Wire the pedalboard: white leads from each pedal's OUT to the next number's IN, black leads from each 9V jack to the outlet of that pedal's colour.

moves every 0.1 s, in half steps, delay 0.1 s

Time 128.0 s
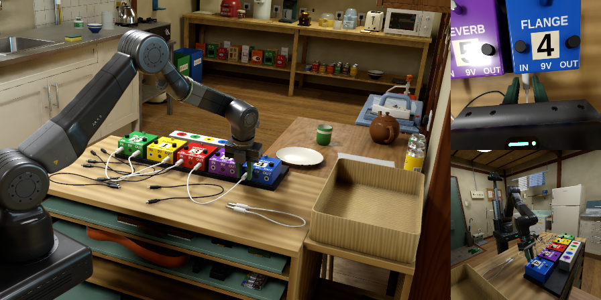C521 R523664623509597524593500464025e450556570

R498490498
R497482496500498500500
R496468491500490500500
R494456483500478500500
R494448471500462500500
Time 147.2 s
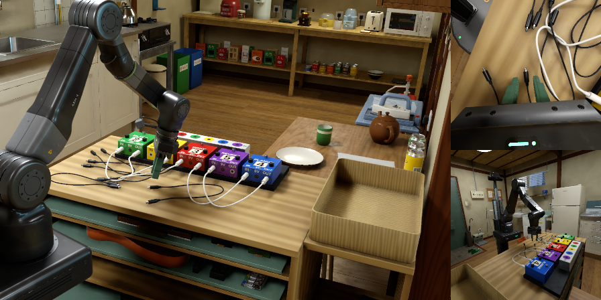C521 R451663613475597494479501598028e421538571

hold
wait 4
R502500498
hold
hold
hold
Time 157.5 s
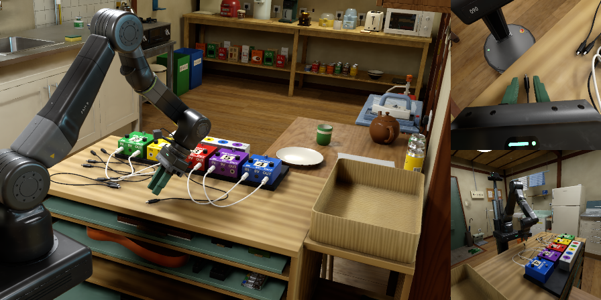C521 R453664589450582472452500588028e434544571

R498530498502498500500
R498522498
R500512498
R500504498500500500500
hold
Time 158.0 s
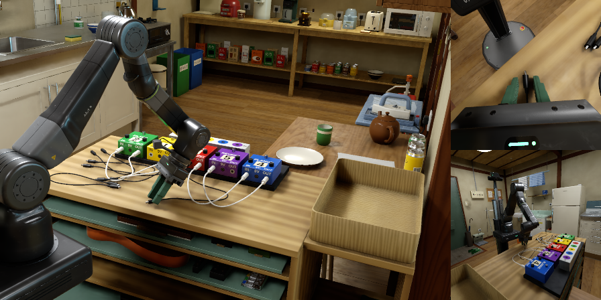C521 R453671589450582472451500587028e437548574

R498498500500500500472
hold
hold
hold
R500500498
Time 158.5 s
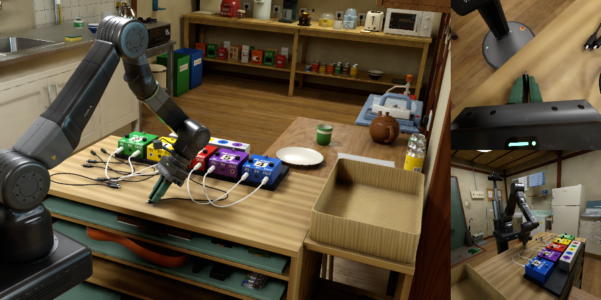C521 R453672589450582472451500587011e437549574

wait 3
R500492498
R498480498
R493462504503500495500
R486444509506500491500
R475424517509498484500
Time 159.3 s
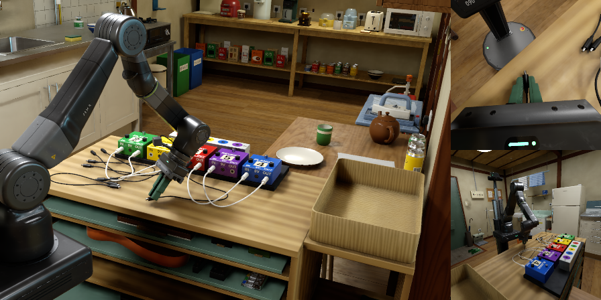C521 R453668589451583473451500587011e435546572

R462414526514498477500
R448420537516498470500
R438436545518498468500
R426460556520498467500
R417480562520498467500
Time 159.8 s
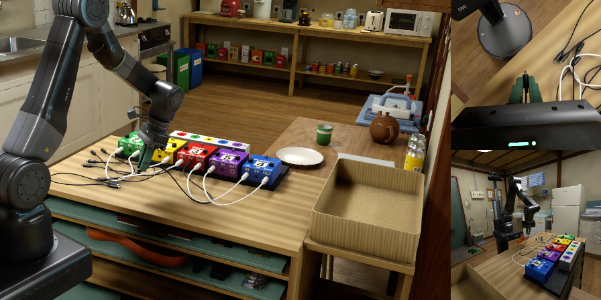C521 R442648597472594483450500586011e413528559

R414492569520500467500
R423498573520500467500
R455498581522498467500
R492498589522498467500
R530496598522498467500
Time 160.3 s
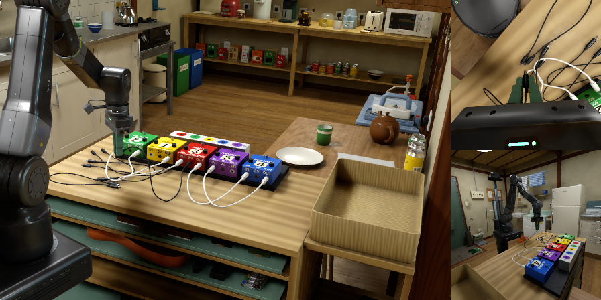C521 R423646616502600501448500586011e394523555

R556496605522498467500
R569496608522498467500
R574494609522498467500
R575492609521498465500
R575492609521498465500
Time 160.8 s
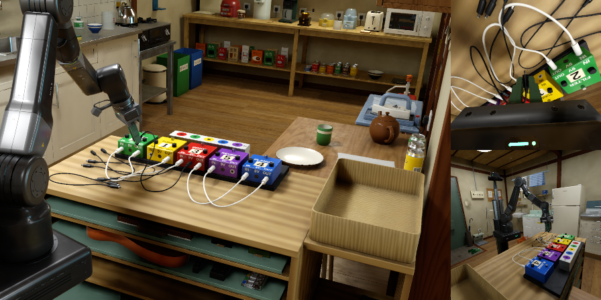C521 R436645645531593520447500585011e394529568

R575492607521498465500
R577492607522498467500
R577490607522498467500
R574490603522498467500
R565496589520498469500
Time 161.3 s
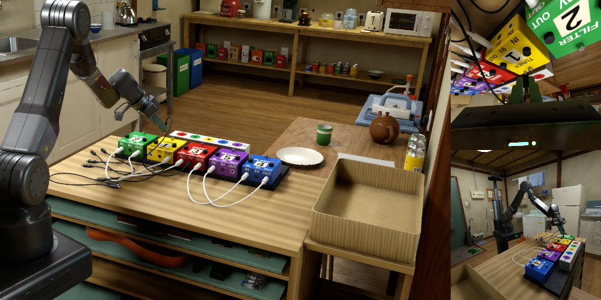C521 R454643674556574537445500584011e400543585

R556504572518500476500
R540514547511500483500
R525522523506500491500
R513518505503500495500
R508512498
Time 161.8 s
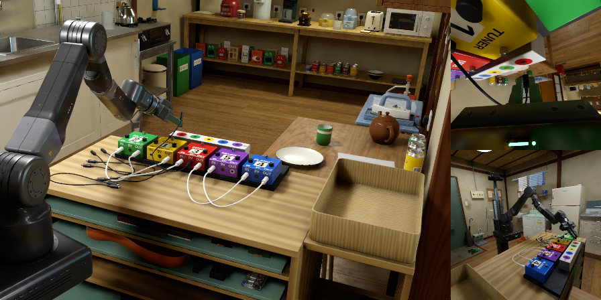C521 R465645692568558545444500583011e406556595

R503506495
hold
hold
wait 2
R502498498
hold
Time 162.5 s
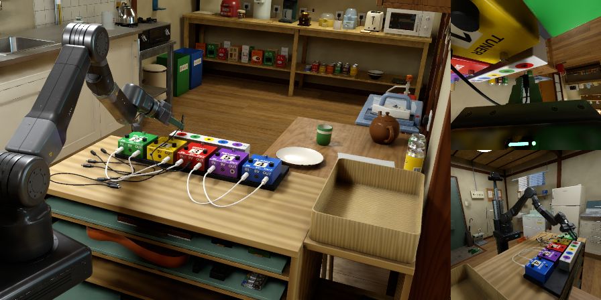C521 R466647692568557546445500583011e407557596

R501498496
R501498496
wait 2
R500504498
R500508498
R500514498
R499516496
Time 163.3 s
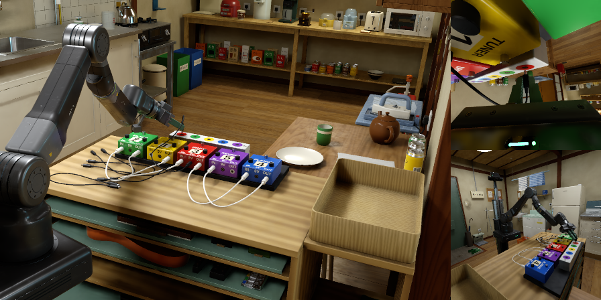C521 R466648692568557545445500583011e408558597

R499518496
R500520498
R502522498500500500500
R502524498
hold
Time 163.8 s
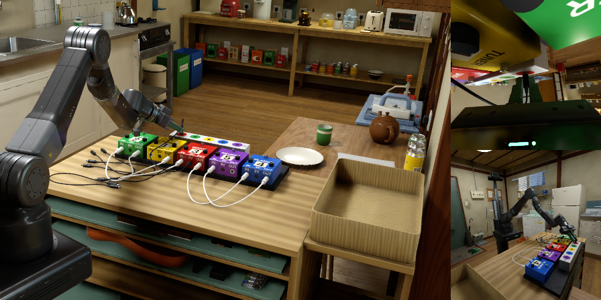C521 R466651692569556546445499583011e408560598

hold
R502506498
R502498498496500503514
hold
hold
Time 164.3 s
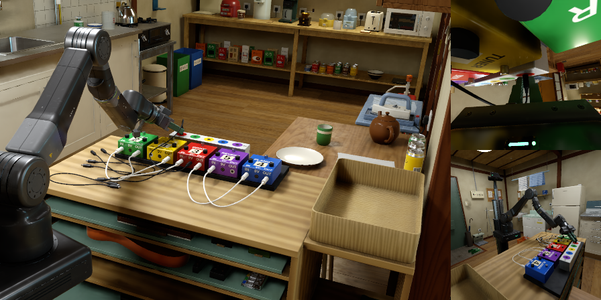C521 R466652692569556546445500583011e408560598

hold
hold
R499496496
hold
R493492493
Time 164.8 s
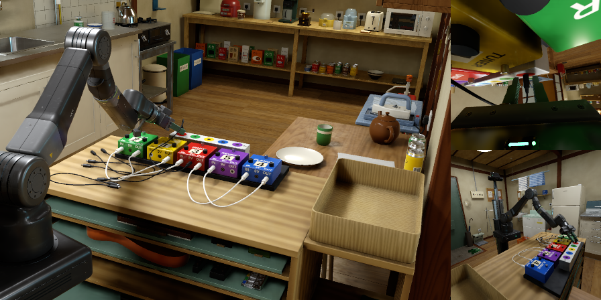C521 R466652691568557546445500583025e408560598

R485486489
R471474479
R461462471
R457448468
R459438468500506502500
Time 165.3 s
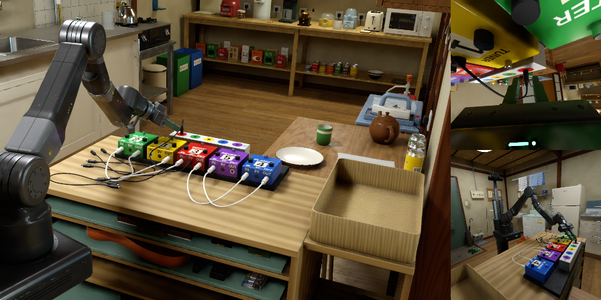C521 R460647688568557546445500583025e405554594

R468434466497518505500
R476438462496532509500
R481456455495548513500
R480476445493560518500
R477492439494568522500
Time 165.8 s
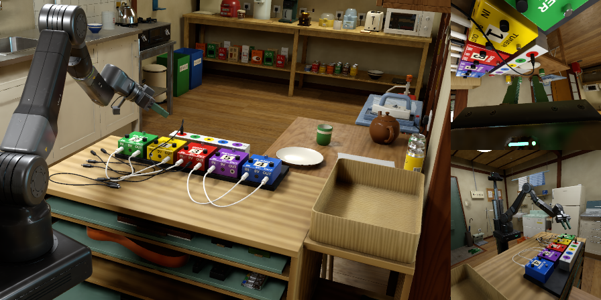C521 R452632678573562529464499593025e395545587

R474500434497570523500
R474504432501570522500
R472504434502570522500
R471504437506572521500
R471504437508572521503
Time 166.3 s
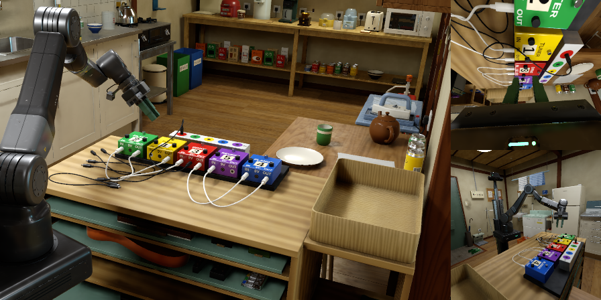C521 R445631662562577485525499597025e391547590

R471502437510572520500
R469502441512570518500
R470502443515570515500
R468502445517572513500
R468500445519570512500
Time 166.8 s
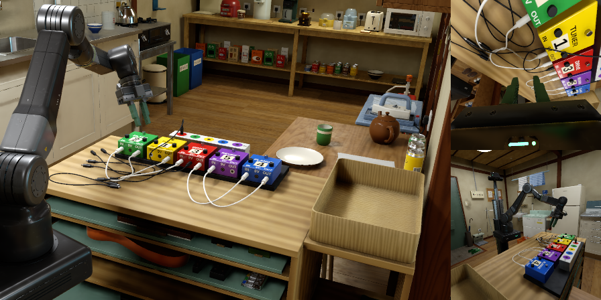C521 R437633647531588464578499562028e395544587

R471500447520570510500
R471500449522570506500
R473500450521570504500
R472500453523568501500
R476502454522568498500
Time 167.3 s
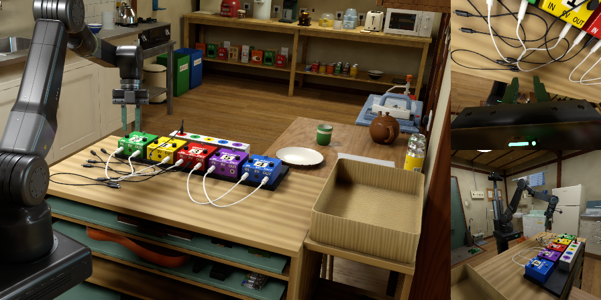C521 R429633633501596471600499502028e398534574

R477510458522568496500
R482520463519568494500
R486532470518570490500
R488540474518570486500
R491544475515568485500
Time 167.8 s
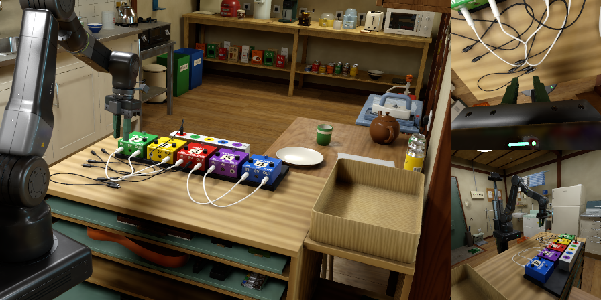C521 R424638623495600492581500442028e396525559

R493546475515568483500
R495546475512570481500
R492546473510570482500
R494546471506568480500
R494546471504566481500
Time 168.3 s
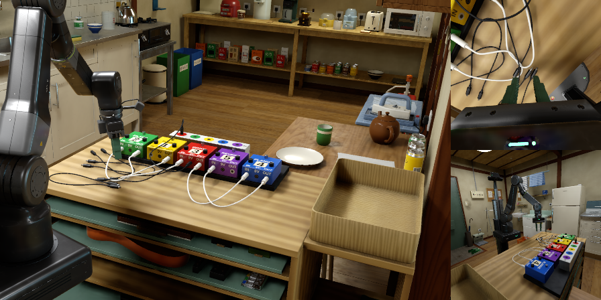C521 R422650617510599503531500405028e392523558

R495544475502560481500
R496540478501548485500
R497530486500532490500
R500520490499518494500
hold
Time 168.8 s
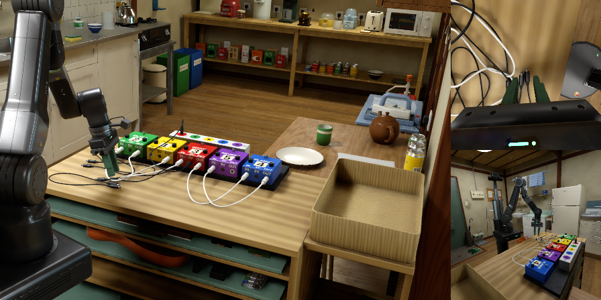C521 R420661611525597496484500401028e388528566

hold
hold
R492504500501498506497
R482512500502498510488
R467520501503496516500
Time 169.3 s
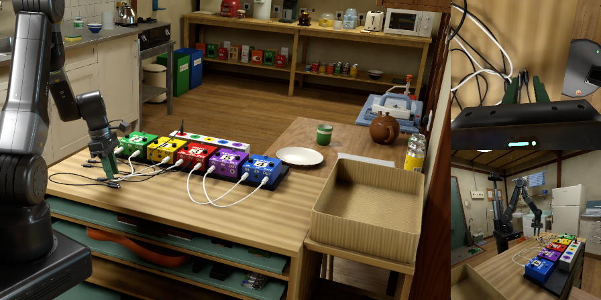C521 R419664611524597496481500402028e388529568

R460528502504494522485
R465532501504496518500
R480532500502498512500
R490524500501498506500
R498516498
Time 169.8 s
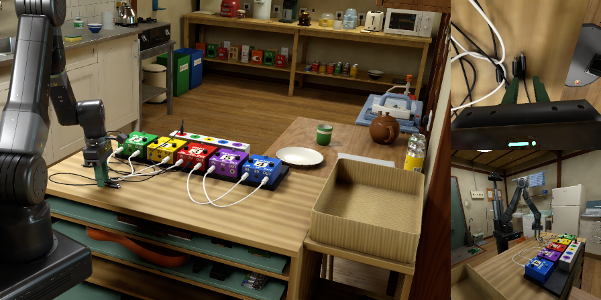C521 R411671611511599499484500401024e388531572

R500508498
R499508496500500502488
hold
hold
hold
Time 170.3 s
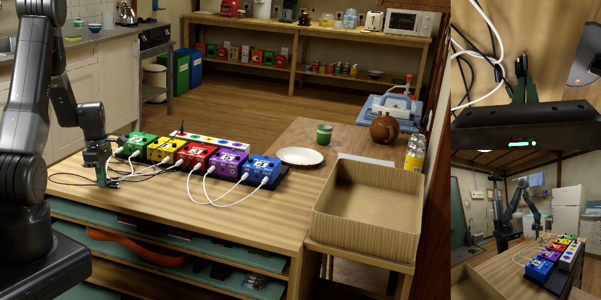C521 R411672611510600500485501401003e388532573

R501506496
R500504490
R498504480
R496498470
R496496468
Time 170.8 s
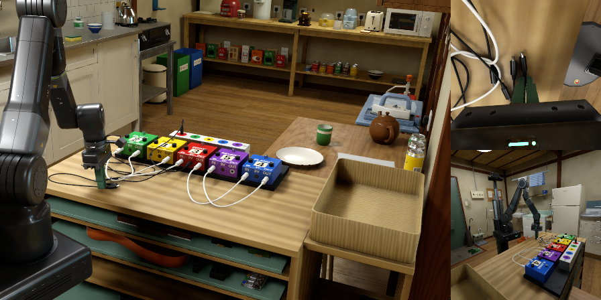C521 R411673609510600499485500401003e388532573

R497498476
R499500484500500500527
hold
hold
hold
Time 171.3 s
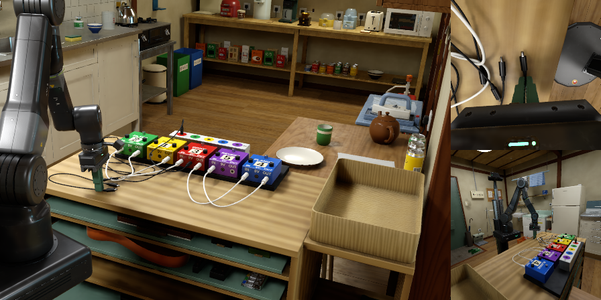C521 R410673604510600499485501401011e388530570

hold
hold
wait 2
R508498498499502496500
R518498496498504490500
R530498496497508484500
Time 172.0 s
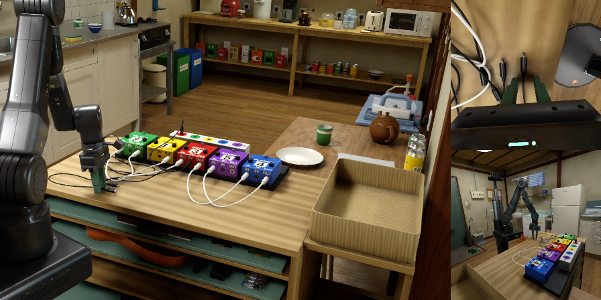C521 R411672604512599498484500401030e388530571

R538498494496510482500
R534500495497510484500
R524500495498508488500
R512498498498504492500
hold
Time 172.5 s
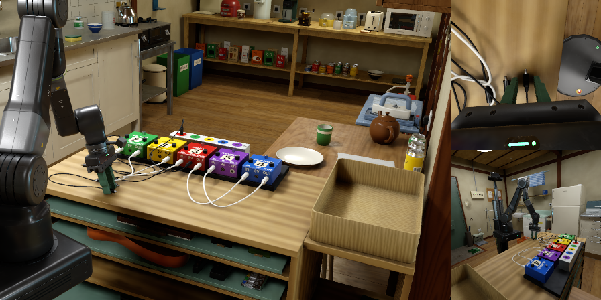C521 R419672604524597494476500403030e389532573

hold
R502500498502500500470
hold
hold
R500498498
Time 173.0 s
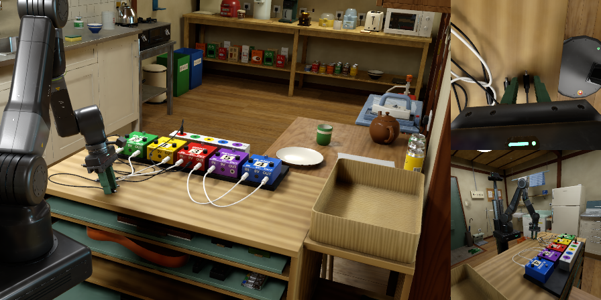C521 R419672604525597495476501403024e389532573

hold
hold
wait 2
R500492498
R502480498
R507460494500496500500
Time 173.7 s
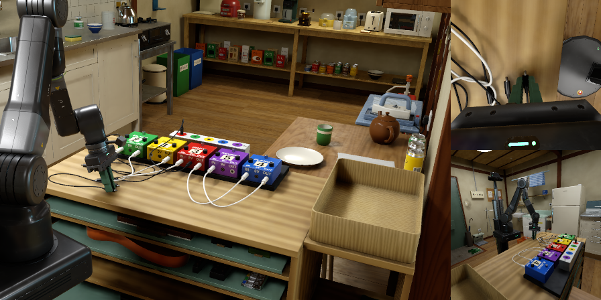C521 R419671604525597495476501403011e389532572

R518444490498494500500
R537434482500490500500
R558436474500484500500
R581454465500480500500
R598472459500480500500
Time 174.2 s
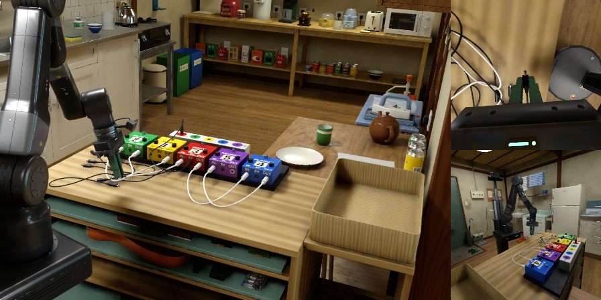C521 R429657599525597497486501401011e392524558

R609488455500480498500
R613496452500478498500
R615502452500478498500
R615502452500480498500
R615500452500480498500
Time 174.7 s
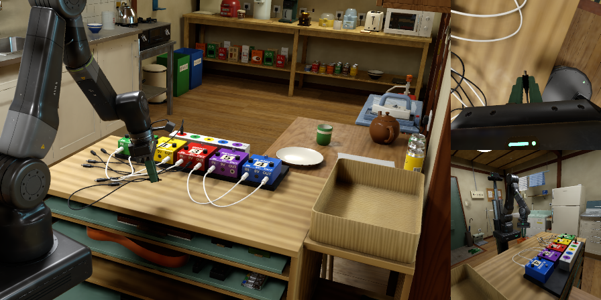C521 R458655588525597502505501400011e405522550

R613500452500478498500
R613500452500478498500
R615500452500478498500
R615500452500478500500
R613502452500478500500
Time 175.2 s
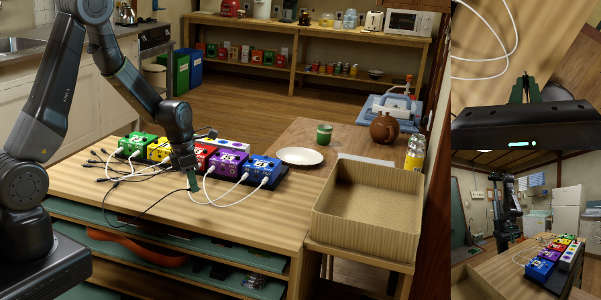C521 R489655575524597507525501403011e421525546

R613500452500480498500
R613498452500480498500
R613500452500478498500
R611500453500478498500
R611500453500478498500
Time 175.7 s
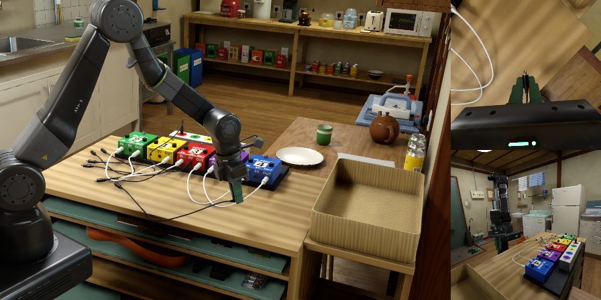C521 R519655563522597512544501410011e440532541

R607498456500478498500
R593498467500478500500
R572498483500478500500
R533498520500478498500
R493496555500480498500
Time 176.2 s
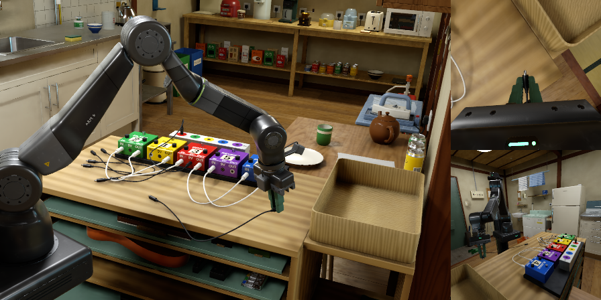C521 R544655555519597517561501421011e457543536

R460496584500480498500
R440496598500478500500
R432498606500478500500
R432496606502478500500
R432498604502478500500
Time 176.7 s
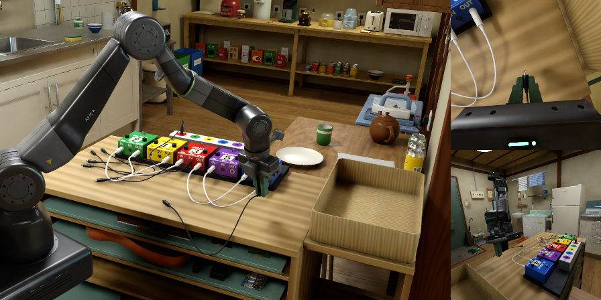C521 R532655579517597520575500434011e452542546

R432498604500478500500
R432498606500478500500
R432496606500480500500
R433498604502480500500
R435502601502478502500
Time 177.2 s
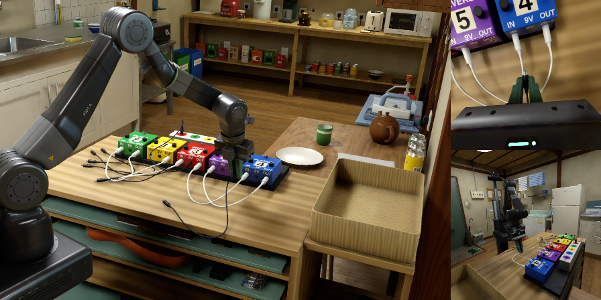C521 R514655607513597522587500450011e442541558

R443514589500480502500
R456524572500484500500
R474532550502490500500
R488534531502494500500
R495526515
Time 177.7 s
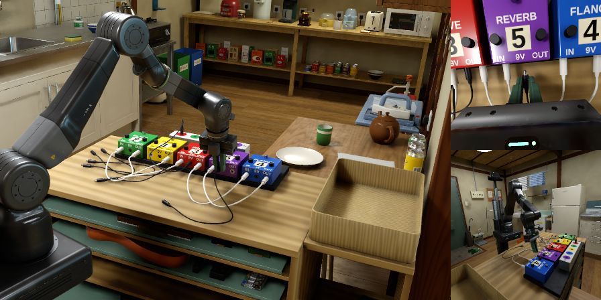C521 R503661627509597524593501463011e438546569

R499516504
R500506500
hold
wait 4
R498498500
R496498501
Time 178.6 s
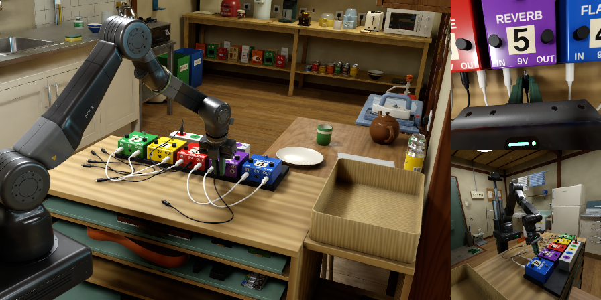C521 R503664628509597525593501464011e439548572

hold
hold
hold
R500496502
R503496505
R504496511
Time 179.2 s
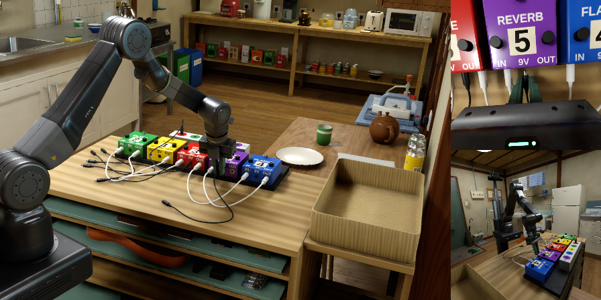C521 R502664629509597525593501464011e439548572

R505498515
R506498517
R506498519
R506496519502500498500
R508496521
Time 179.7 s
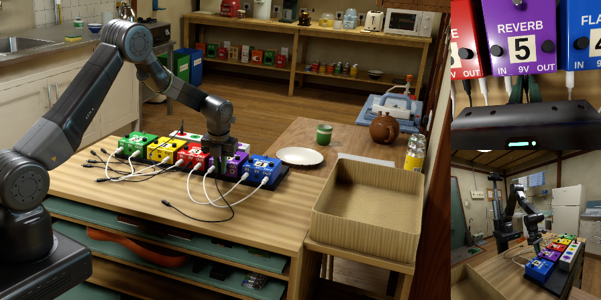C521 R504664631508597523593501464011e440551574

hold
R505498515
hold
hold
R501496506
R498496498505500497514
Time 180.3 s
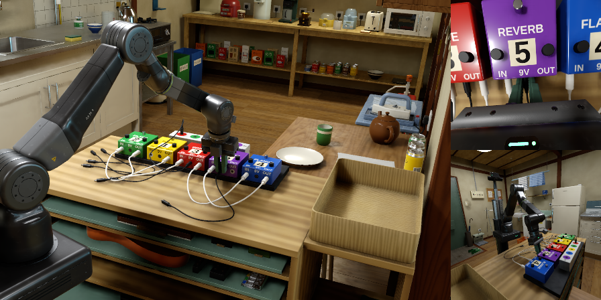C521 R504664632508597522593501464011e440552574

R497496496
hold
hold
R498496498500500500500
R497490496
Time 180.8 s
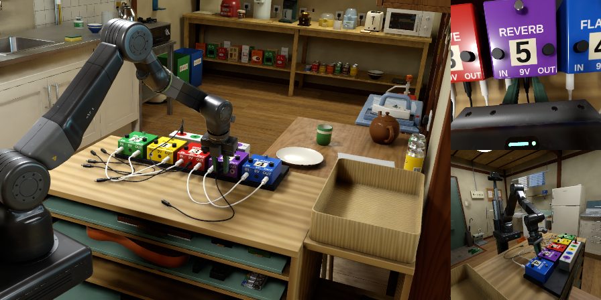C521 R504664632509597524593500464025e439550574

R497480495500498500500
R489460486504488499500
R479444476508478498500
R461440457512464498500
R442450438514450497503
